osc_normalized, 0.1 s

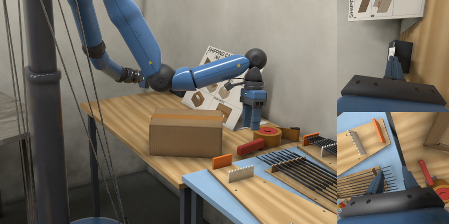R 475 -463 170, -13 -15 -98, 9 98 -17, 50. L 565 426 82, 94 -30 -17, -16 5 -99, 0. Base. Camera -493 -1852 821, 40 85 -34, 90 -43 0

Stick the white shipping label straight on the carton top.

[0.000, 0.000, 0.000, 0.000, 0.000, 0.000, -0.07, -0.097, 0.029, 0.034, 0.000, 0.000, 0.000, 1.00, 0.000, 0.000, 0.000]
